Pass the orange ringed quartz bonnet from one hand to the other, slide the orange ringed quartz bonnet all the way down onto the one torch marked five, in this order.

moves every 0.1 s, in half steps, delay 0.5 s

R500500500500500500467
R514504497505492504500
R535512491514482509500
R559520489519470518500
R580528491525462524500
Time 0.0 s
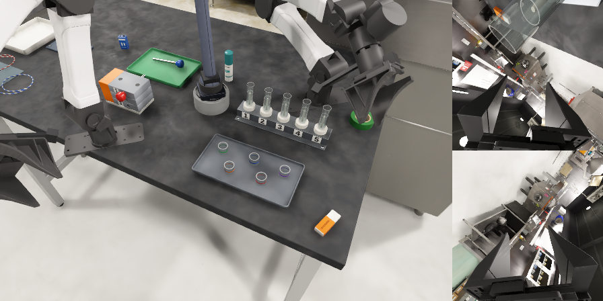C550 R420622328567541437572443540075 L578623373521546414571553546075

R597530497525458530500
R606530502523456536500
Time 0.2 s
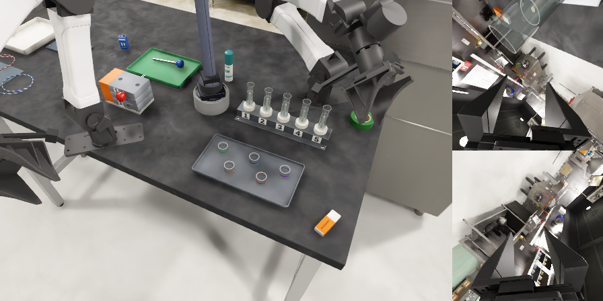C550 R421622328567541438572443540049 L578623373521546414571553546075

R612528508516456540500
R618528515510456542500
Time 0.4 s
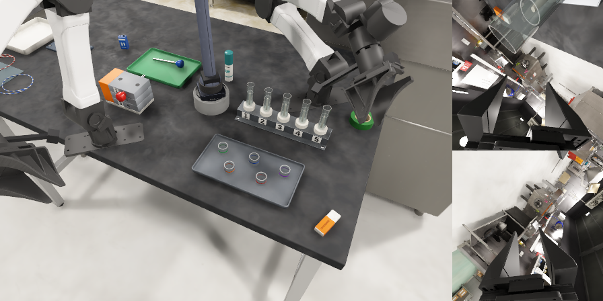C550 R425624327570546446570443542042 L578623373521546414571553546075

R620524528504460542500
R618520538498462540500
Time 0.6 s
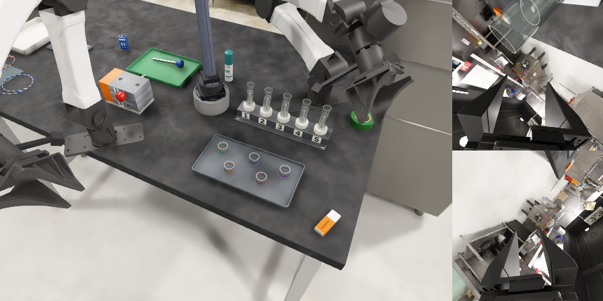C550 R434627327573557461569445547042 L578623373521546414571553546075

R615516548492466535500
R612512555487466531500
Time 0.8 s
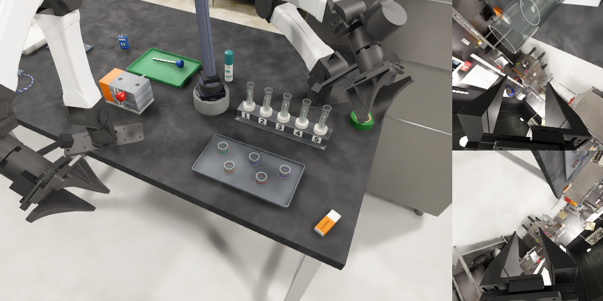C550 R444630328570568477567449554042 L578623373521546414571553546075

R607508564484468528500
R606504572479470522500
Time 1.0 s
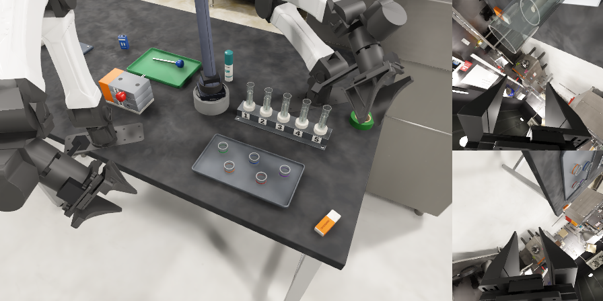C550 R456632330562578489565457563042 L578623373521546414571553546075

R599502580479474518500
R592502586477474515500
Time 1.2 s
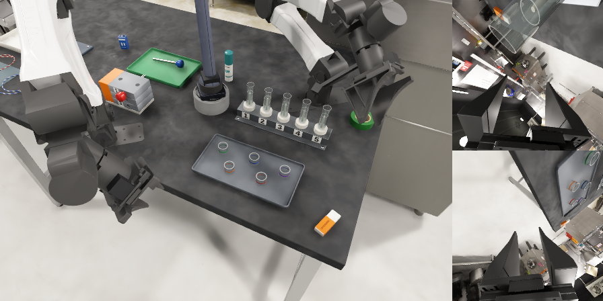C550 R467634334553585496561465571042 L578623373521546414571553546075

R580502580477478511500
R560504568481482506500
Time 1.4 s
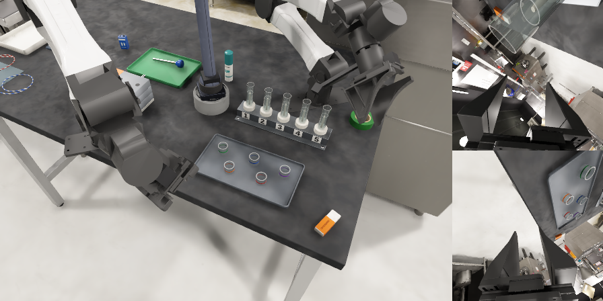C550 R478635340544590498555475580042 L578623373521546414571553546075

R536502547489490502500
hold
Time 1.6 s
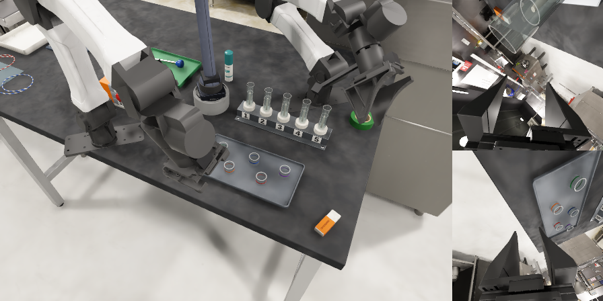C550 R488636347538592496548484587042 L578623373521546414571553546075

hold
hold
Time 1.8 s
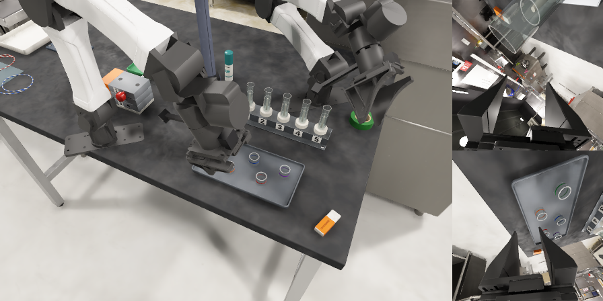C550 R496636355534594492540493591042 L578623373521546414571553546075

R504516489502500501500
R499530478501500503500
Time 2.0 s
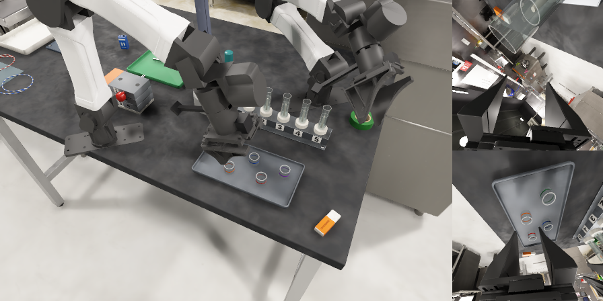C550 R501636362533594489535499594042 L578623373521546414571553546075

R499540478
R497542484
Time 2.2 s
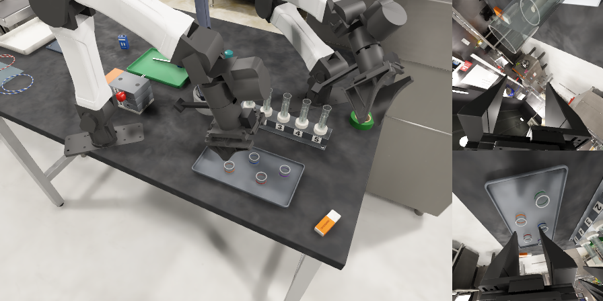C550 R501636363533594488534500594042 L578623373521546414571553546075

R496540492
R495536496503500503500
R494530498
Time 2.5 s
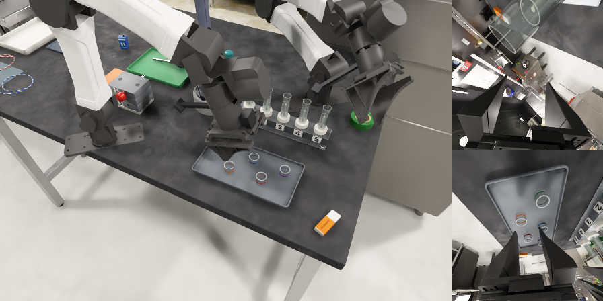C550 R502637363532594488534500594042 L578623373521546414571553546075

R496524499501500503500
R496518499
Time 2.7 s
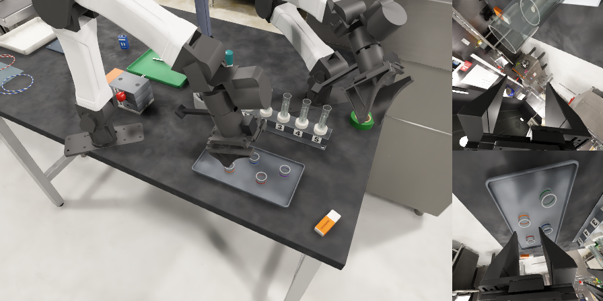C550 R502640361532594488534500594042 L578623373521546414571553546075

hold
hold
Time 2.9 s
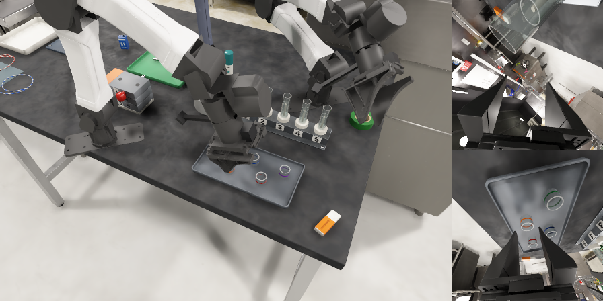C550 R502643360532594488534500594042 L578623373521546414571553546075

hold
R496510501501500503478
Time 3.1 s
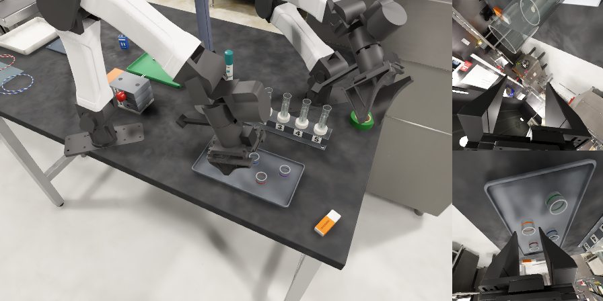C550 R502645360532594489535500594042 L578623373521546414571553546075

hold
R496508499
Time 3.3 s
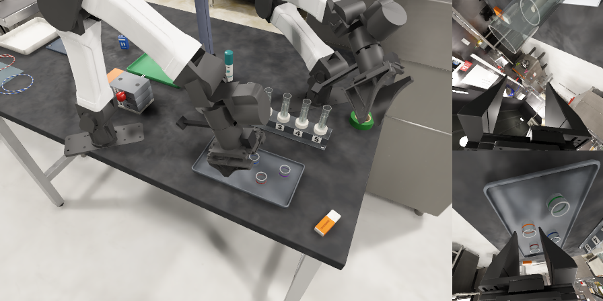C550 R502646360532594488535500594042 L578623373521546414571553546075

hold
R498496499499496496500 L499484502500500500467
R499470502496492482495 L497454503499502502500
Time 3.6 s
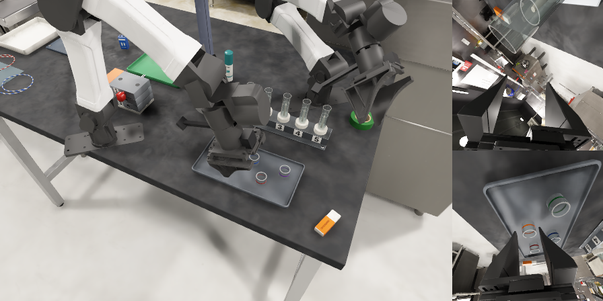C550 R502646360532594488535500594042 L578623373521546414571553546075

R501442504493486468500 L480430503496512511500
R504418506490480456500 L453424500491526524500
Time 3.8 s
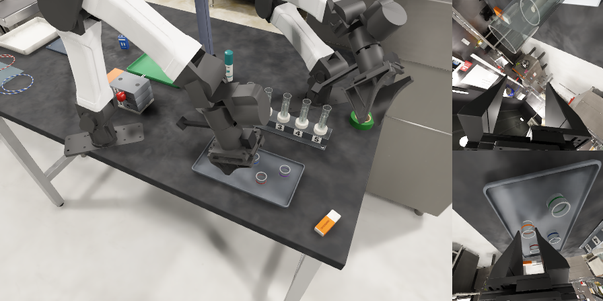C550 R502646360532594489535500594024 L578623373521546414571553546075

R509408505489476449500 L429432498490538535500
R507410509489476449500 L418442498488544538500
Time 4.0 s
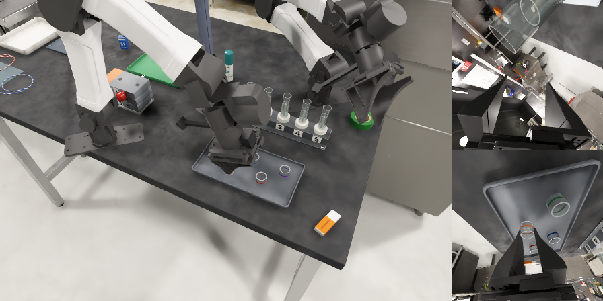C550 R502646360532594489535500594024 L578623373521546414571553546075

R505414515489474449500 L415442499488546540500
R504416518490474452500 L418442498486544540500
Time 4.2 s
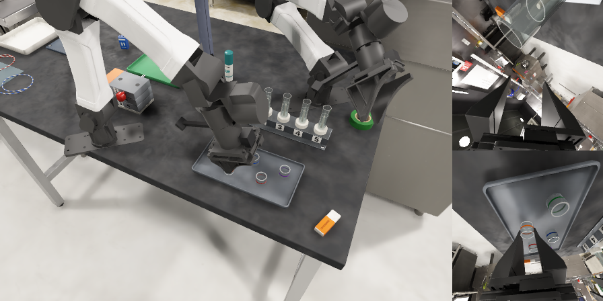C550 R502645360536593489532499595024 L577621374520547414571554546051

R501414520490476450500 L417444495486544540500
R501408520489476449500 L414452497486546540500
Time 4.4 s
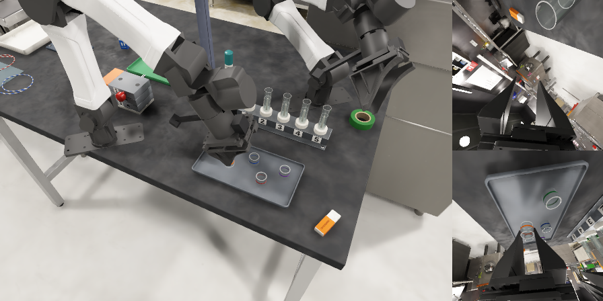C550 R502637361549586489526498596024 L574613374510545411570560539042

R500408517489474449500 L413458499488546540500
R501408515489474449500 L413462500491546542500
